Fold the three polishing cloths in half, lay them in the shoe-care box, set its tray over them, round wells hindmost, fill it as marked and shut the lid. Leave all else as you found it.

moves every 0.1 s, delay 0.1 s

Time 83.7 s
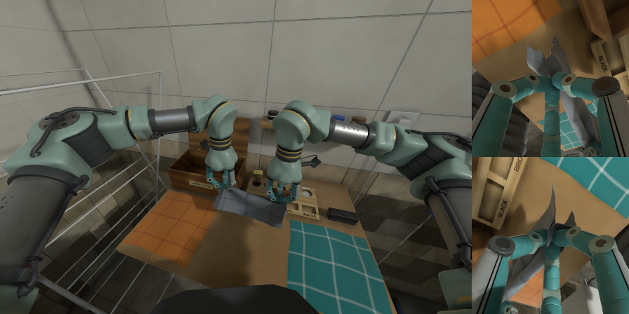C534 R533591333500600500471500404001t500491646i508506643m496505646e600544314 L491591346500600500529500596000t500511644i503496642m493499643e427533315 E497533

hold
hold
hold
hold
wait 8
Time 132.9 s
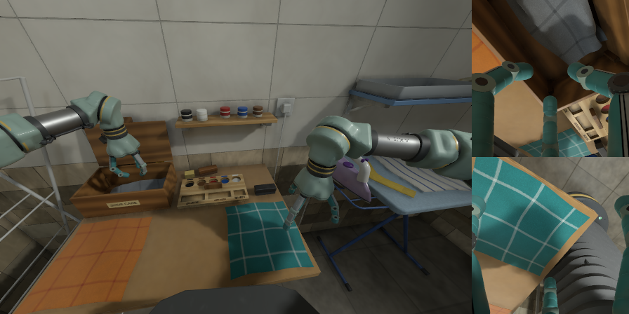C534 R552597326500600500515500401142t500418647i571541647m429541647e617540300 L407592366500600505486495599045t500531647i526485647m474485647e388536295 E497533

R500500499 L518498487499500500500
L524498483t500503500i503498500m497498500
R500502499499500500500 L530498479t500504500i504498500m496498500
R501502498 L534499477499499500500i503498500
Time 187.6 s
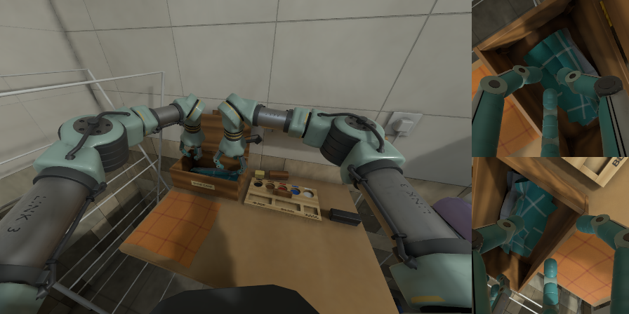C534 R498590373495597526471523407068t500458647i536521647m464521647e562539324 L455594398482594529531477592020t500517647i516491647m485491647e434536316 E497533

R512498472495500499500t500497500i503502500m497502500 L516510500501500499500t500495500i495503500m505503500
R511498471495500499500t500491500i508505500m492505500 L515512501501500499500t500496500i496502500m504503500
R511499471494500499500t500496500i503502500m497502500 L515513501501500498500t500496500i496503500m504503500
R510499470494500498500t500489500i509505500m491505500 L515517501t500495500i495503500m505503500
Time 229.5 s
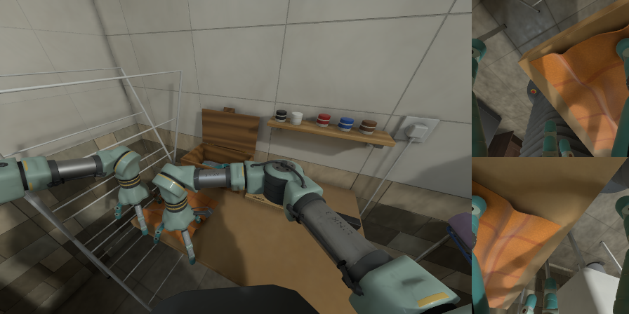C533 R458628323495599491458490410142t500418646i571541646m429541646e530566324 L412628345495599490542511590142t500583646i571459646m429459647e382548292 E497533

R504502504 L502502502
L502503503t500504499
R503503504 L503503503t500504498
R503503504t500496499 L503503503
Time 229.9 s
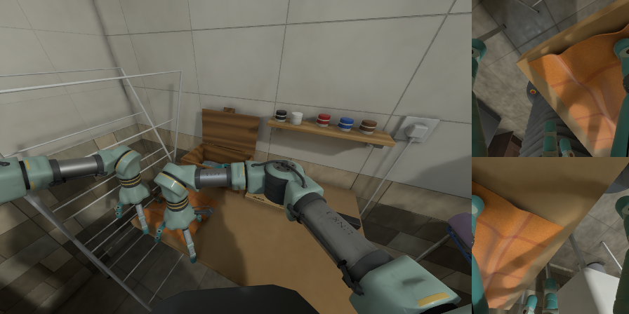C533 R458628324495599491458489410142t500416646i571541646m429541646e531566324 L412628346496599491542510590142t500581647i571459646m429459647e382548293 E497533

R503503504 L503503503
R504503504t500496499 Lt500506498
R504504504 L502502503
R504504504 L502503503
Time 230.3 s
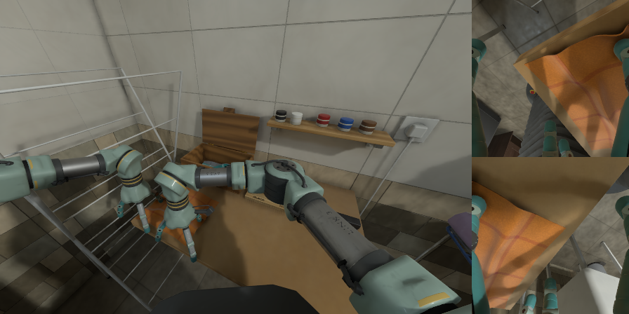C533 R458628324495599491458490410142t500419647i571541646m429541646e531566324 L413628347496599491542510590142t500582647i571459646m429459647e383548294 E497533

R504504504
L502503501
Rt500493497
R503504503
hold
Rt500492497
hold
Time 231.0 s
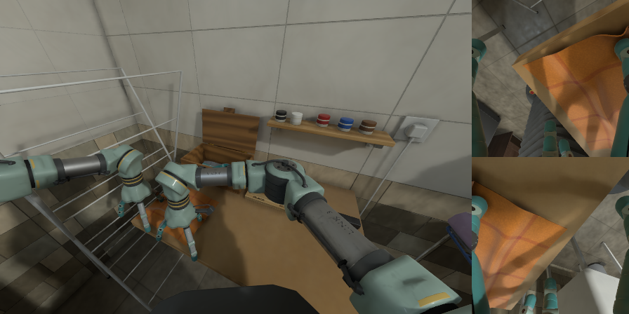C533 R458628325495600491458490410142t500419647i571541646m429541646e531566324 L413628347496599491542510590142t500582647i571459646m429459647e383548294 E497533

R502503502 L501502500
R501500499t500493497 L500499497
R500495496t500494497 L499495495t500505497
R500490495 L499489494
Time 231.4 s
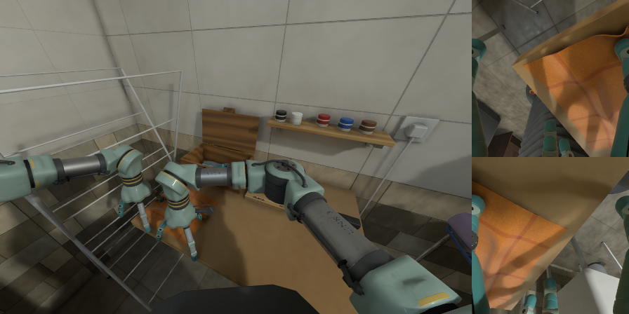C533 R458628325495599491458490410142t500416646i571541646m429541646e531566324 L413628347496599491542510590142t500582647i571459646m429459647e383548294 E497533

R500485494t500503501i498499501m502499501 L499484494t500498500i499500500m501501500
R501483496t500511504i492495503m507496503 L501483496t500491504i492504503m508504503
R501484498500500500500t500509502i496498500m503498500 L501484498500500500500t500492502i497502500m503502500
R502487501t500507500i498498499m503499499 L502487501501500500500t500493502i495503502m505503502
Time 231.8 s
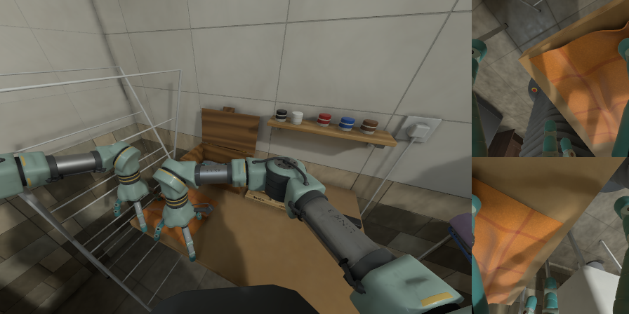C534 R458624323495599490458488410142t500419647i567539648m432539648e531562323 L412624345495599489542512590141t500580647i567461648m433461648e382545291 E497533

R502489503501500499500i498499499m501500499 L503489503t500487503i485509504m515509504
R503493504t500503500m502499499 L504492504501500499500t500497500i498501499m501501499
R503496505t500503501i495497501m504497501 L505496505t500500498
R504499506501500500500t500513503i482490503m517490503 L505498505501500499500t500502497i505497496m495497496
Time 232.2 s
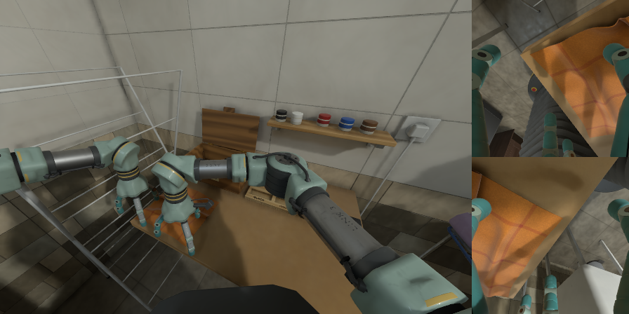C534 R458621324496599490458489410135t500424646i564537647m435538647e531560323 L413621346495599490542511590120t500570649i558467650m442466650e383543292 E497533

R504500507t500504500i496498500m503498500 L505500505t500498499i500500498m499500498
R504500507502500500500t500501499m500500499 L505500506502500500500t500496500i497502499m502501499
R504500507t500498498i503502498m498501498 L505500506t500494500i496502500m504502500
R504500507501500499500t500502500 L505500506i497502500m504502500
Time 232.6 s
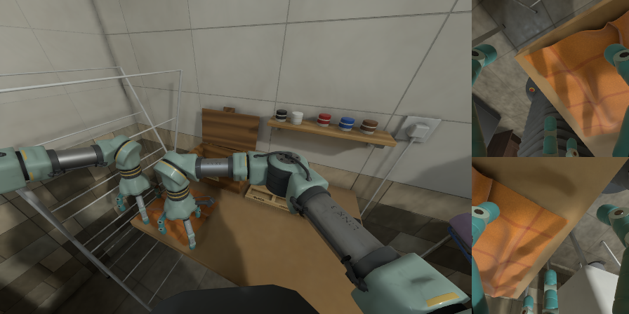C534 R459621327496600492458491410121t500430647i558534648m441534648e532560323 L414621348496600492542509590124t500570647i560465646m438465647e384544293 E497533

R504501507501500499500t500505500i498498499m502499499 L505500506501500500500i496503500m504502500
R504501506t500506500i498498500m503498500 L505500506501500499500t500499500i496502500m504502500
R504501506t500507500i493496501m506496501 L505500506t500499500i495503500m504502500
R504500507502500500500t500501500i497498500m502499500 L505500505t500498500m504502500
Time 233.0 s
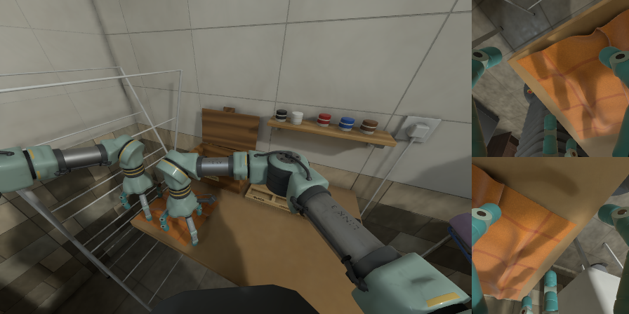C534 R460622329497600493458492410113t500435647i556532647m444532647e532560323 L416622351497600493542508590115t500566647i556468646m443467647e386545295 E497533

R504500507t500502500i496498500m503498500 L505500505501500500500t500497500i495503500m504502500
R504500507m502499499 L505500505502500500500t500497500m504503500
R504500507501500499500t500503500i497498500m503499500 L505500506t500493500i495503500m504503500
R504500506t500504500i497498500m503498500 L505500506t500496500i497502500m504503500
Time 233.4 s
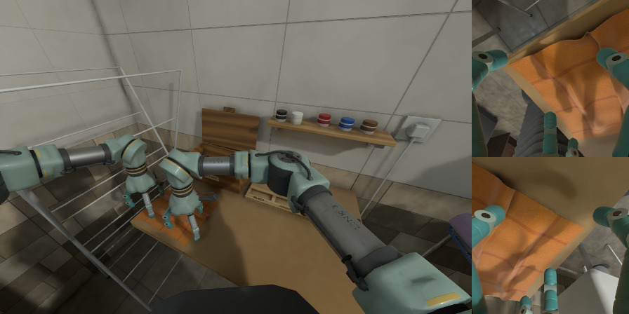C534 R461622332497600494458493409104t500438647i551529647m448530647e533559323 L417622353497600494542507590105t500562646i551471646m448470647e387545296 E497533

R503500506501500499500t500504500i496498500m504498500 L505500506501500499500t500493500i496502500m504502500
R503500506t500504500i496498500 L505500506t500498500m505502500
R504500507502500500500t500507500i496498500m504498500 L505500506502500499500t500494500i495503500m505502500
R504500507t500503500i496498500m504498500 L505500506t500498500m504502500
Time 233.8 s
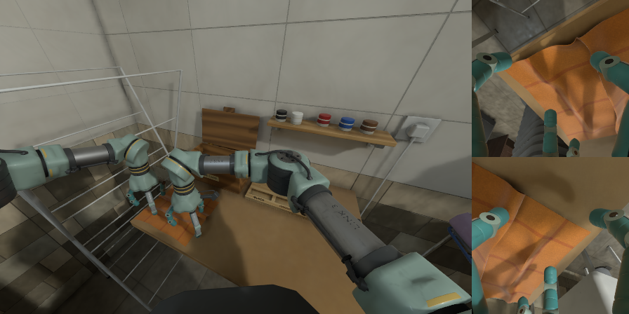C534 R462623334498600495458494409096t500442647i547527647m451528647e532559323 L418623355498600495542506590095t500556647i547473646m452472647e388546297 E497533

R504500507t500506500i496498500m504498500 L505500505t500494500i495503500m504503500
R504500507501500500500t500502500i496498500m504498500 L506500505501500500500t500498500m504503500
R504500507501500499500t500506500i496497500m504498500 L506500505t500497500i496503500m504503500
R504500507i496497500m504497500 L505499506501500500500t500495500i497502500m504502500
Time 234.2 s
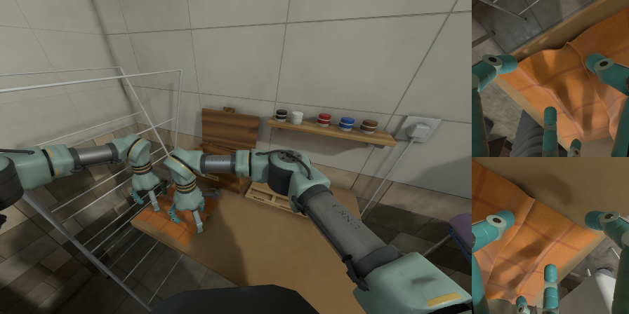C534 R463623338498600496458496409085t500449647i542525647m456526647e533559324 L420623358498600496542504591083t500551647i542476646m457476647e390547299 E497533

R504500506501500499500t500505500i496497500m504497500 L505499506501500500500i496502500m504502500
R504500506t500505500i496498500m504497500 L505499506502500499500t500495500i496502500m504502500
R504500506502500500500t500505500i495498500m504498500 L505500506t500495500i496502500m504502500
R504500507t500505500i496498500m505498500 L505500506t500495500i496502500m504502500
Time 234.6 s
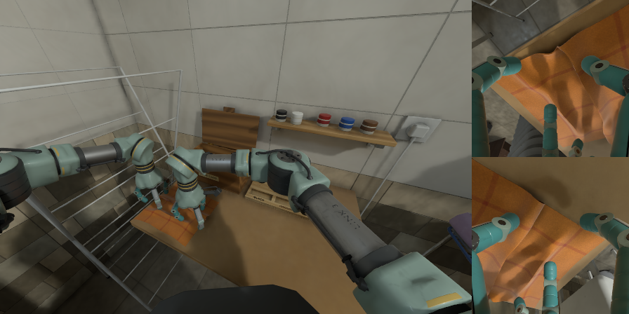C534 R464624340499600497458497409073t500455647i538522647m461522647e533559323 L421624361499600498542503591073t500546647i537479646m462478647e392547300 E497533

R504499507502500500500t500505500i495497500m505498500 L505500505501500500500t500495500i496502500m504502500
R504499507t500505500m505497500 L505499505t500495500i496502500m504503500
R504499506t500505500i495497500m505497500 L505499506501500500500t500495500i496502500m504503500
R503500506501500499500t500505500m505497500 L505499506502500500500t500495500i496503500m504503500
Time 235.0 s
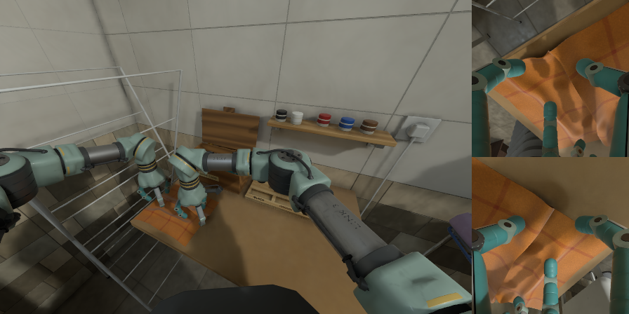C534 R465624343499600499458499409061t500461647i533519647m466520647e533559324 L423624363499600499542502591062t500539647i533481647m466481647e394548302 E497533

R503500506t500506499i492496498m507496498 L505500505t500497499i497502499m504502499
Rt500513496i484491494m516491494 L504499503t500490498i488507497m512507497
R502499501t500501500i501500500m500499500 Lt500498500i499500500m501500500
Rt500497501i505503502m496502502 Lt500495499i493504498m507504498
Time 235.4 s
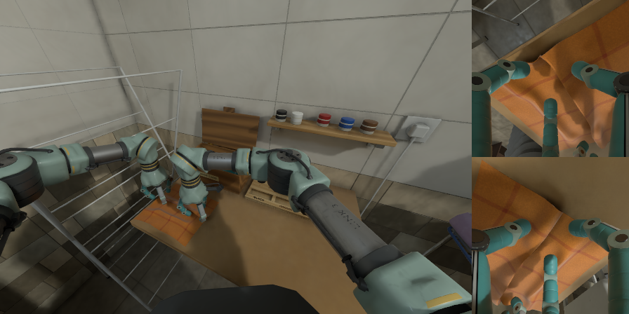C534 R466624345500600500458500409043t500469646i524514645m475515645e533558323 L424624365499600500542500591049t500534646i528484646m472484646e395548302 E497533

L501498499t500503501i505497501m496497501
Li504498501
Rt500500501i501500500 L501499499t500502501i504498502m496498502
R501501499t500501500 L501501499
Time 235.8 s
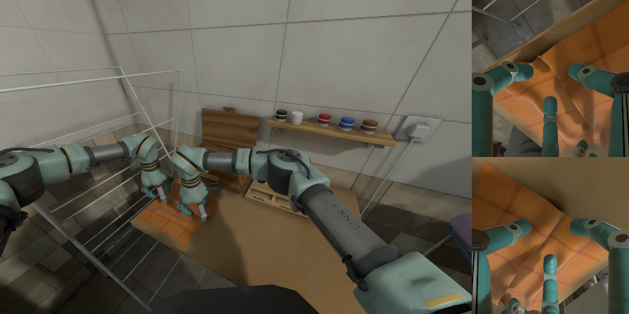C534 R466624345500600500458500409051t500467646i529517647m471517647e533558323 L424624365499600500542500591048t500533646i527484646m473484646e395548303 E497533

R500503500 L501503499
R499506500 L501505499
R498507500 L501507498
R497507499t500499500 L502507498
